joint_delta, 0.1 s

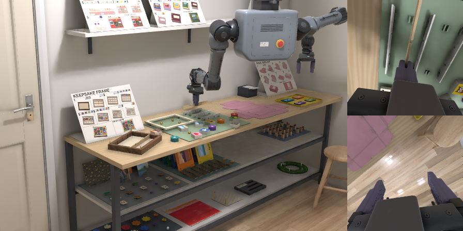R joints -36 106 15 102 -66 9 111, 389 -533 304, 0 0 -100, 0 -100 0, 94. L joints 16 -1 -5 76 3 -91 -62, 526 209 85, 1 0 -100, -89 -45 0, 4. Torso joints 669. Base. Camera -2386 1228 908, 92 -27 -28, -28 -96 1

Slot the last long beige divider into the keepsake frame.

R500500500500500500501500 L439516545589488467479496
